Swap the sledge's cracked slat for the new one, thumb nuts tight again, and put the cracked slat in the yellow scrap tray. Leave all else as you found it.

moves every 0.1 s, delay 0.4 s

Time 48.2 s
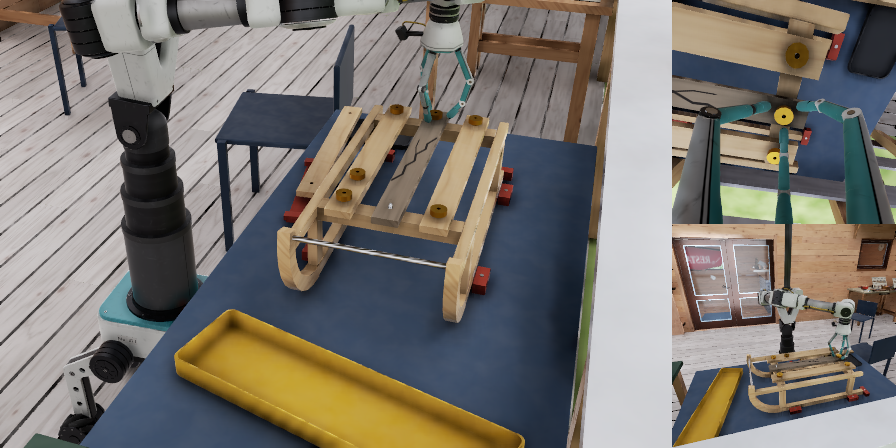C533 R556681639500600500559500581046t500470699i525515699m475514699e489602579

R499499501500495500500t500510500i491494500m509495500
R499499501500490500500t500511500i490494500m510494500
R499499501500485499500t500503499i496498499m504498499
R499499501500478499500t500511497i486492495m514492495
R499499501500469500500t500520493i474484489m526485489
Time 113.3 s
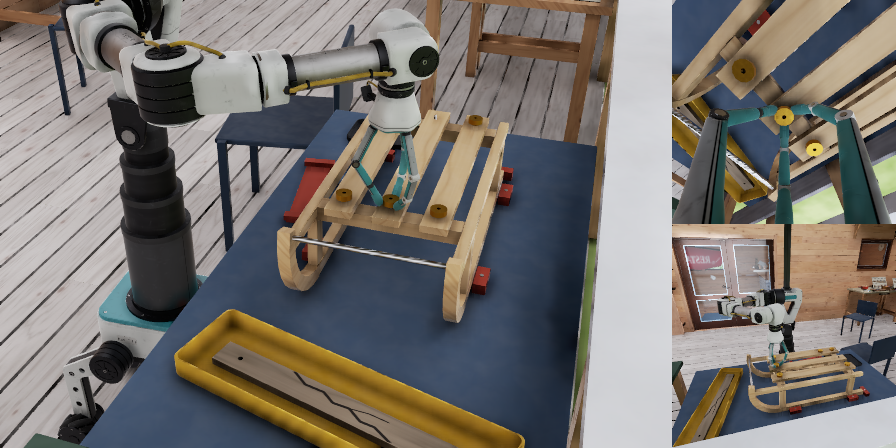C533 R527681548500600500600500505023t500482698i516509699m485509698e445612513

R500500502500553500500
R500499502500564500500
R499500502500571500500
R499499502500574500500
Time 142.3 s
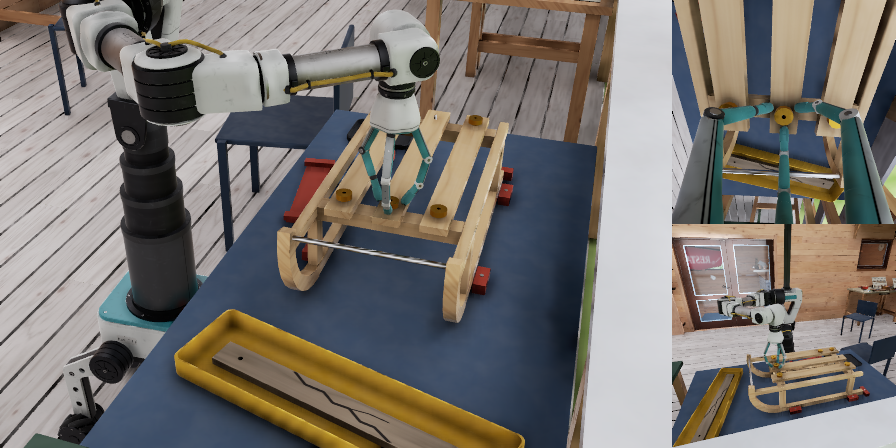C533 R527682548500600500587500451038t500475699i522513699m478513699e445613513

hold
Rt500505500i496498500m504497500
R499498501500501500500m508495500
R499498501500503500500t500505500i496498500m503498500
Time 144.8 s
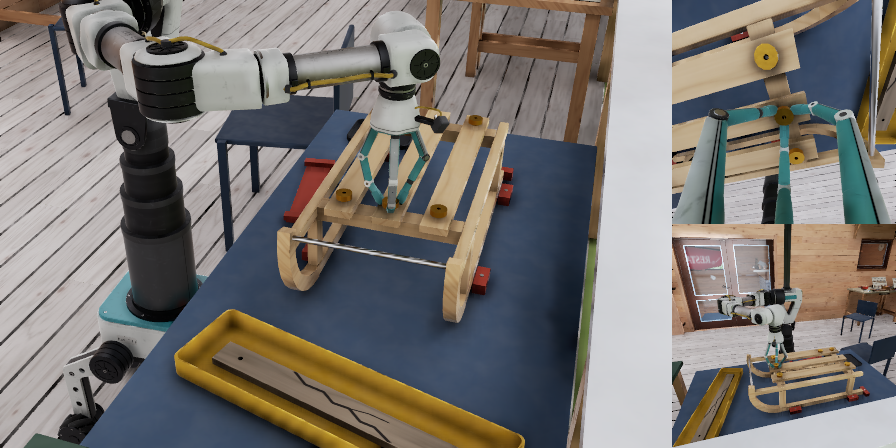C533 R527682548500600500404500472023t500482698i515509699m485510699e445611514

R499498502499570500500i467485485m531477484e501497501
R499498502499569500500
R500498502499566500500
R500498501500563500500
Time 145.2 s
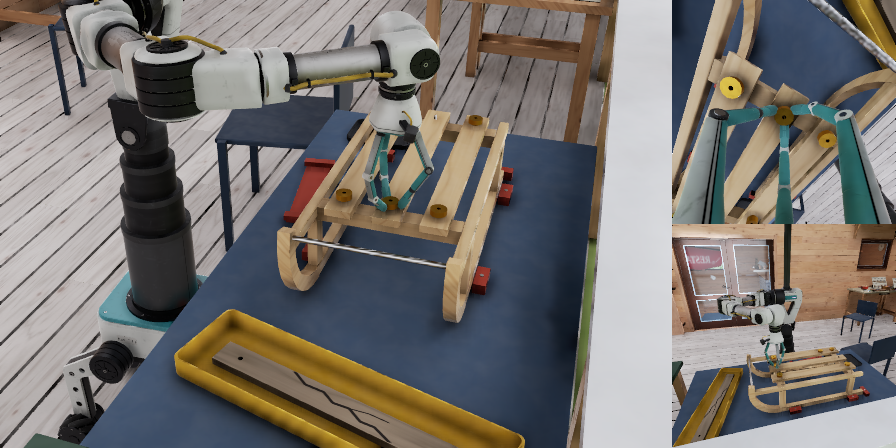C533 R527682548500600500411500546023t500482698i515509699m485510699e445611513

R500498501500555499500
R499498501500548499500
R499498501500538500500i465487484
R499498501500530500500i463488484m528475484
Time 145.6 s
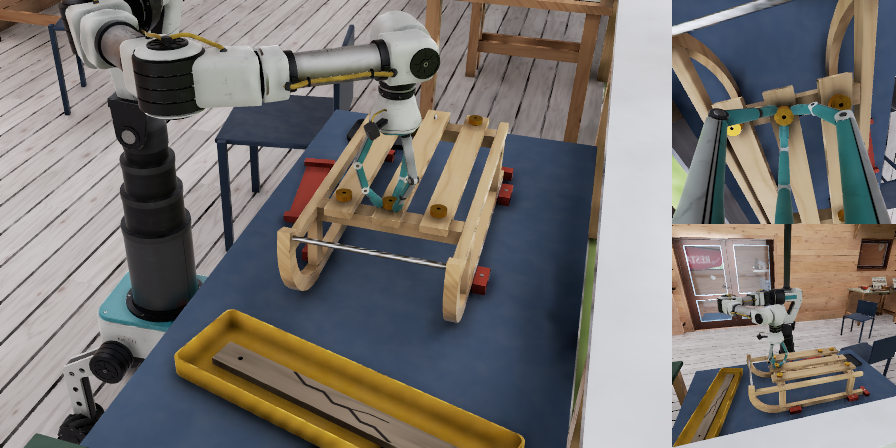C533 R527682548500600500467500594023t500482698i516509699m485509699e445610514

R499498502500519500500
Ri462491484m527472484
hold
R499498502500502500500i462492484m526471484
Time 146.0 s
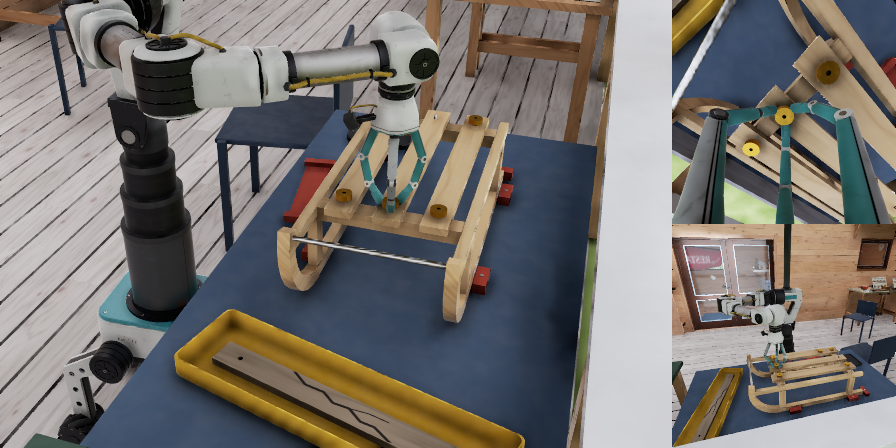C533 R527682548500600500521500598023t500483698i517507699m487512699e445610514

hold
Ri461493484m526470484
hold
Rt500512496i481495493m514486493
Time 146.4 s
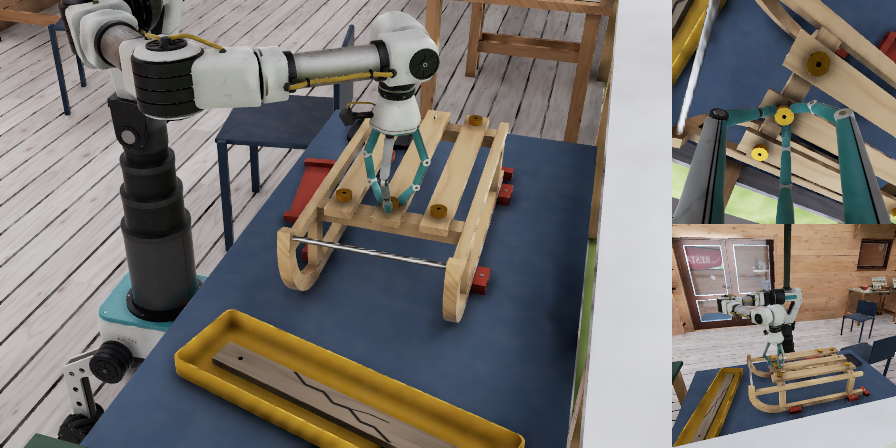C533 R527682548500600500529500596023t500482698i517507699m487512699e445610513

R499497501t500501500i500499500m501500500
R499491501500496500500t500499500i501500500m500501500e499495500
R499481501500488500500t500499500i501501500m499500500
R500471506500475500500t500499500i501501500m498500500
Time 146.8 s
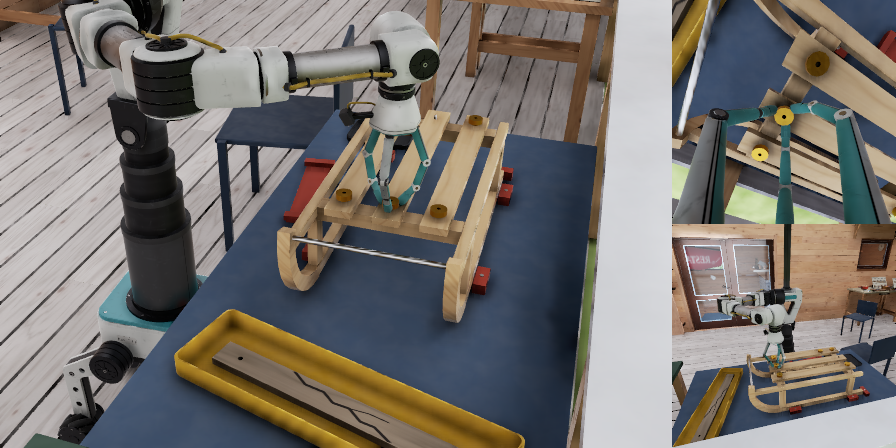C533 R527682548500600500530500596023t500482698i517507699m486511699e445610514

R500467512499459500500t500498500i502501500
R500473521499446500500t500492500i506505500m491503500
R500482530500436500500t500492500i506506500
R500491536500432500500t500495501m493502500
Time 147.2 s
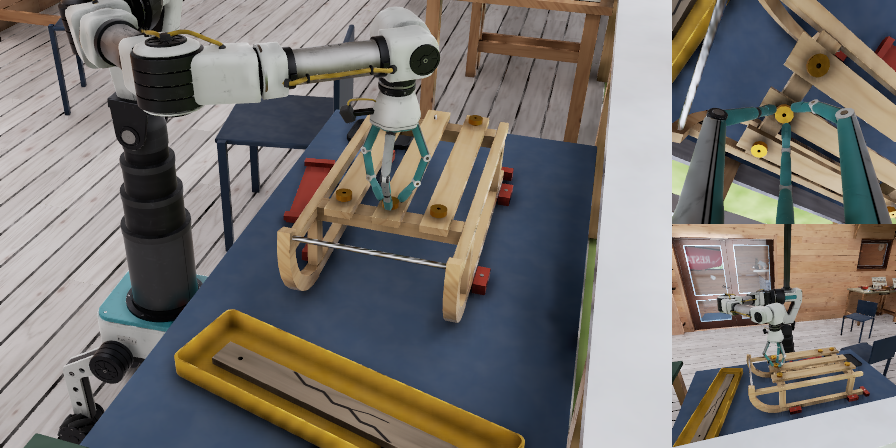C533 R527677548500600501519499598027t500480698i519508699m485513699e445608514

R500497539500430500500t500498501m497500500e515500510
R500498540500429500500e516500511
R500499541500429500500i500501500e515499511
R500498541500429500500
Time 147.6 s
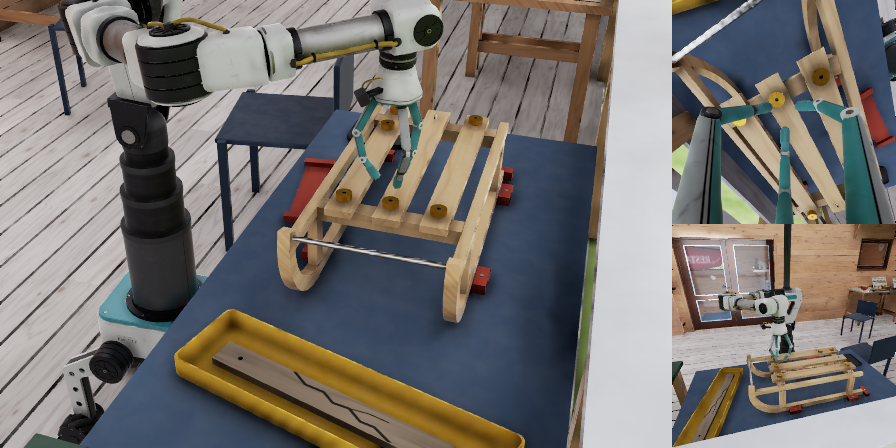C533 R528671556500600500456500590044t500472699i525513699m476515699e448606516

R500499541500429500500
R500499540500429500500
R500499540500429500500
R500499540500429500500
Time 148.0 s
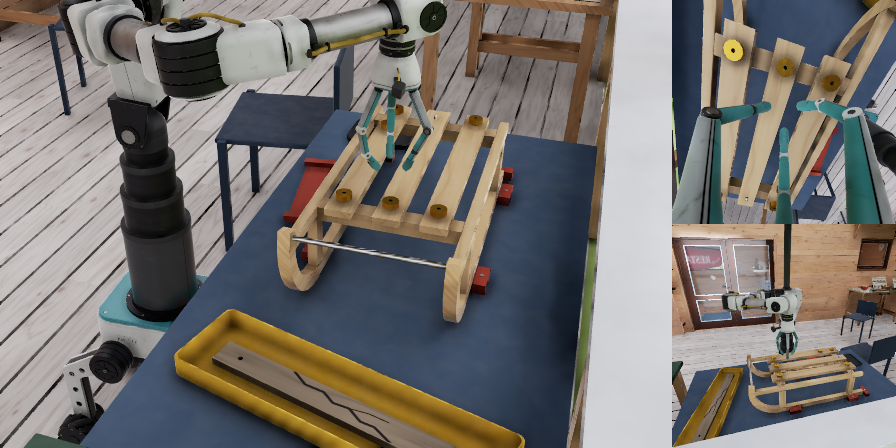C533 R528671568500600500405500533046t500471699i525515699m475515699e454605520

R500499540500429500500
R500499540501429500500e518501517
R501498540501429500500
R501499540500429500500
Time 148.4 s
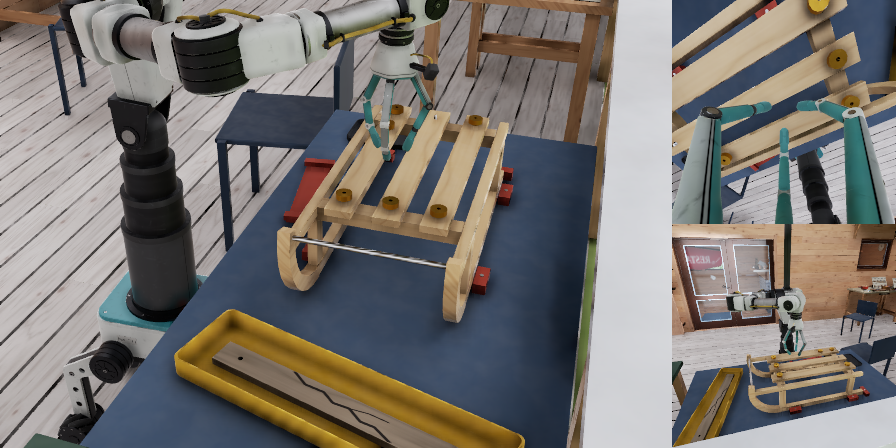C533 R528671582500600500415500447046t500471699i525515699m475515699e460606525

R500498541500429500500
R500499541500429500500
R500499541500429500500
R500499540501429500500
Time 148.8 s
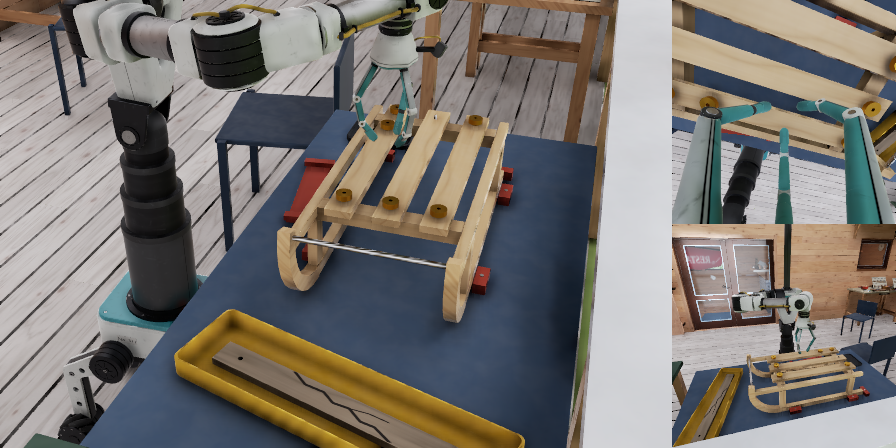C533 R529671595500600500478500403046t500471699i525515699m475515699e466606531

R500499540501429500500
R500499540500428500500e516501523
R500499540500428500500
R501500539500429500500
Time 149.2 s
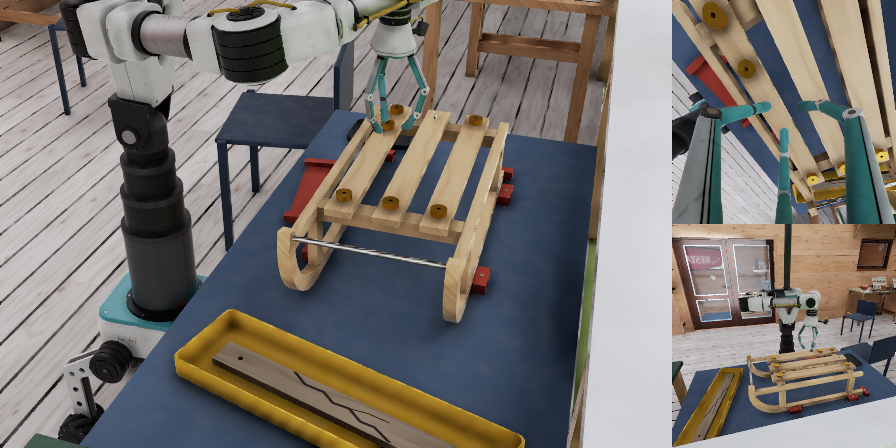C533 R529671606500600500545500411046t500471699i525515699m475515699e472607539

R500502535500431500500
R500506528500437500500
R499510518500446500500
R499510510500460500500
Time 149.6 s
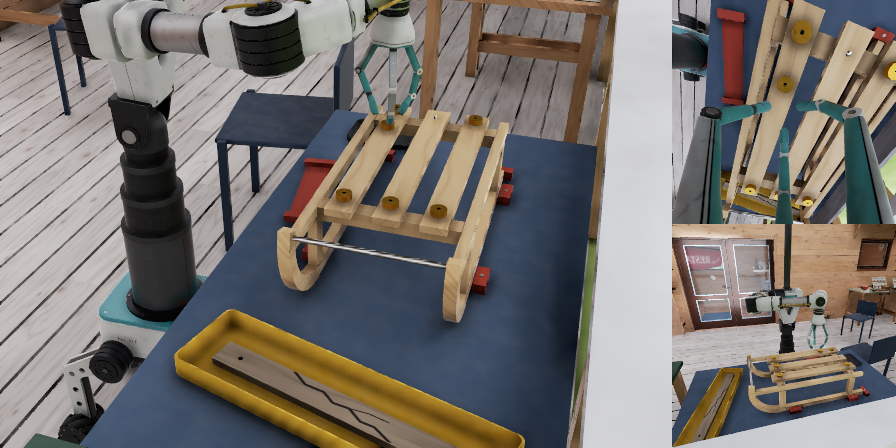C533 R529671618500600500595500469046t500471699i525515699m475515699e478607547

R500507504
hold
R499500501500497500500
hold
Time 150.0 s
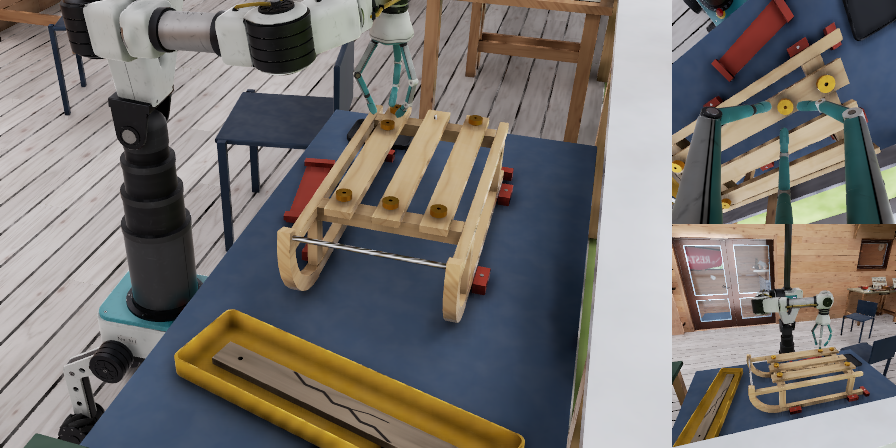C533 R529674626500600500594500535046t500471699i525515699m475515699e481610552

R499499501
R499500501t500501500i499500500m500499500
R499507501t500504499i495497499m505497499
R500515501t500501500i499499500m501500500
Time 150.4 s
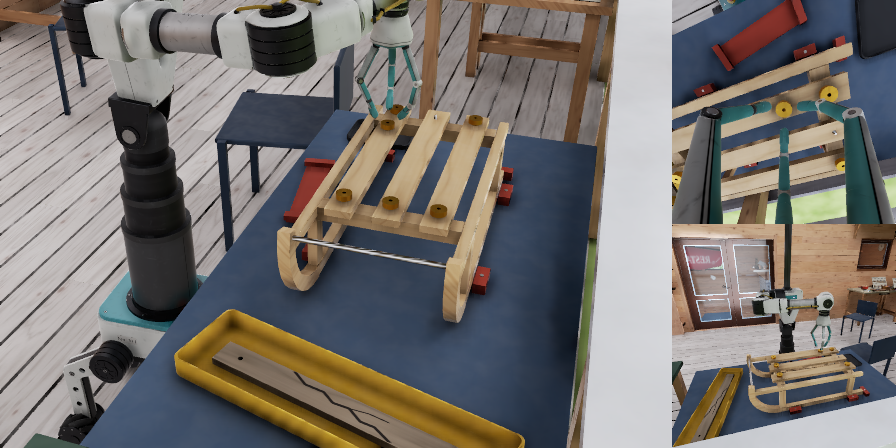C533 R529675626500600500592500540046t500471699i525515699m475515699e481610552

R500519501
R500518501t500498501i502501501m498501501
R499512501
hold
hold
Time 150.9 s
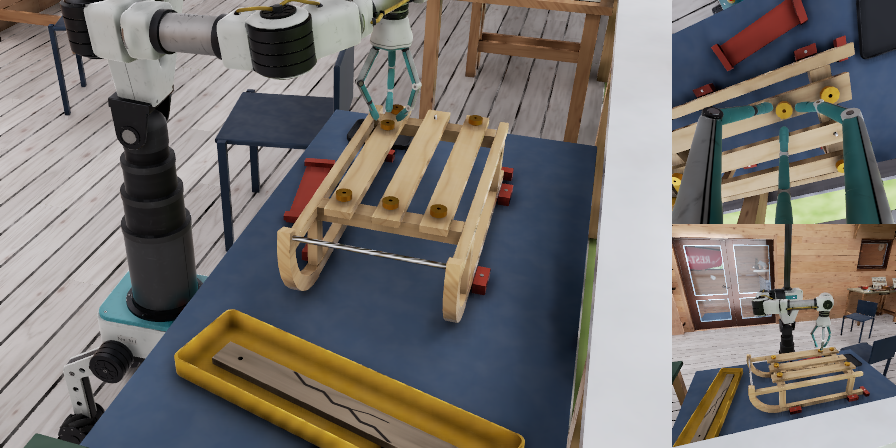C533 R530677626500600500592500540041t500473699i523513699m477514699e481612552

hold
hold
Rt500506500i495497500m505497500
Rt500512500i490494500m510494500
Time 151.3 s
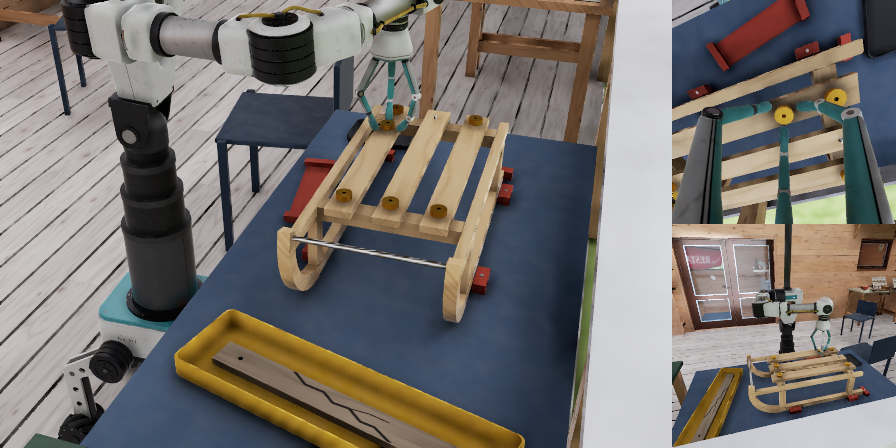C533 R530681626500600500592500540044t500472700i525514700m476514700e481614552

Rt500504499i495497499m505497499
Rt500508498i490494497m510494497
Rt500503499i497499499m502498499
Rt500508498i492496498m508496498
Rt500512497i486492496m514492496
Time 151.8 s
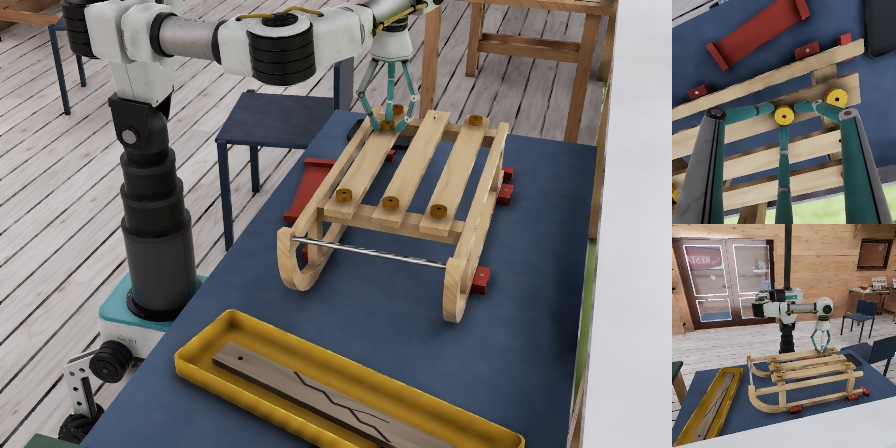C533 R529682626500600500592500540028t500480700i518510700m482510700e481614551

Rt500513496i484490494m517491494
R500493502m516490494
R502483503
R513477508
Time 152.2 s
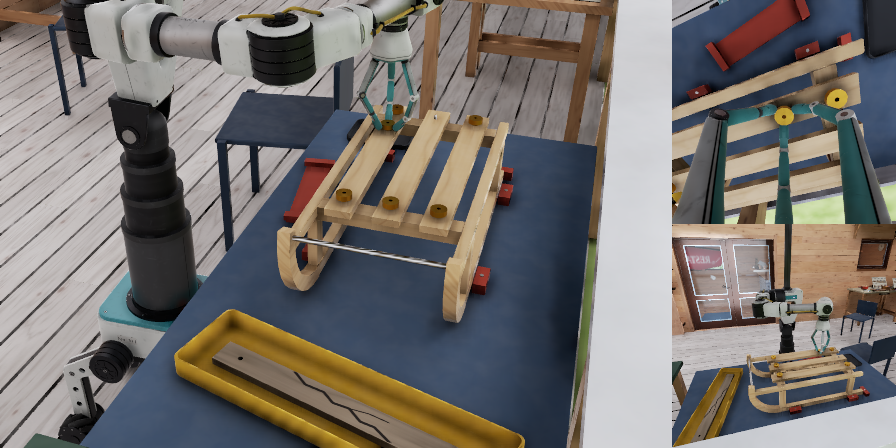C533 R529682626500600500592500540025t500482699i516510699m484510699e481614551

R532478517
R548485525
R558492531
R555498529
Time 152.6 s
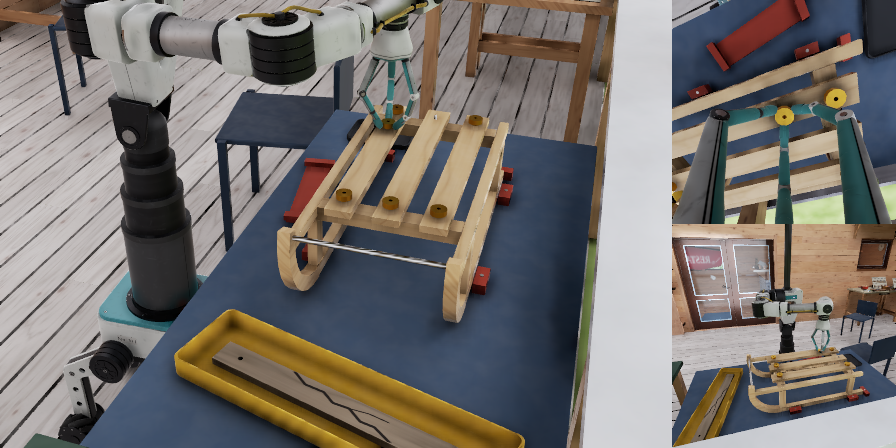C533 R530679626500600500592500540024t500482699i516510699m484510699e482612553

R545502524
R532507517
R518511510
R509511505
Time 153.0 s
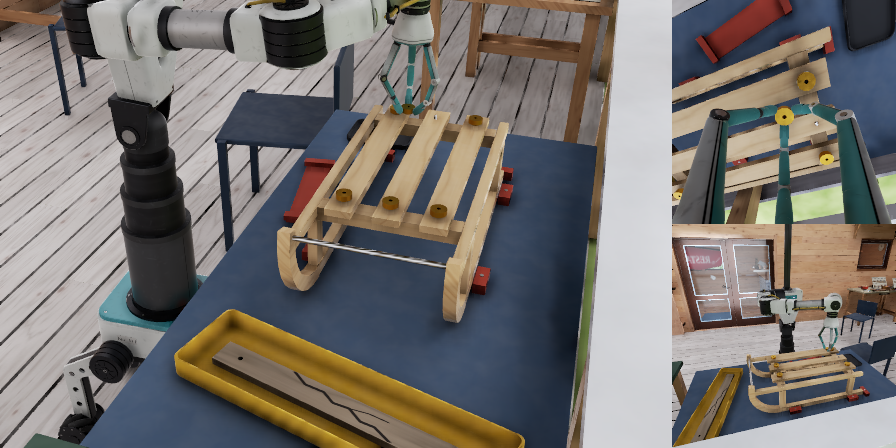C533 R545675633499600500592501540024t500482699i516510699m484510699e488610569

hold
hold
hold
hold
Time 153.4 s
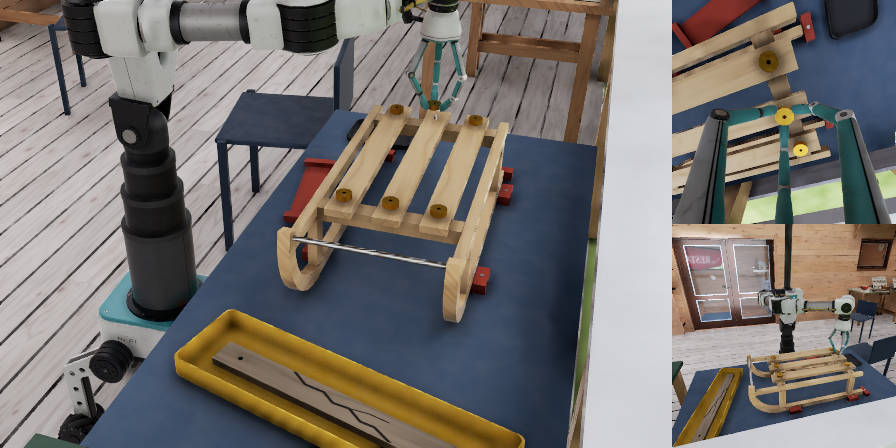C533 R555678638499600500592501540024t500482699i516510699m484510699e490611578

R498500501t500514496i481490493m519489493
R498502501t500517494i476487490m524487490
R498503502t500518494i475486490m524486490
R499503502m524486490
R499502502
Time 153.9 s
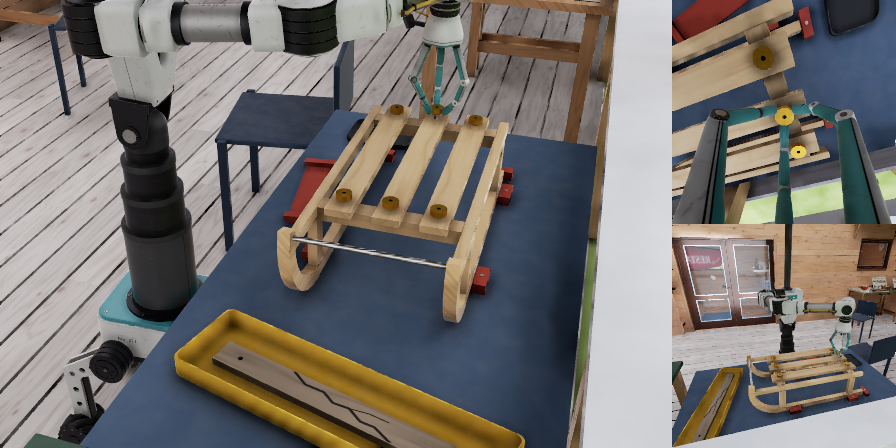C533 R556679638500600500592500540024t500482699i516510699m484510699e490612578

R499502501
R499503501
R499503501
R499502501
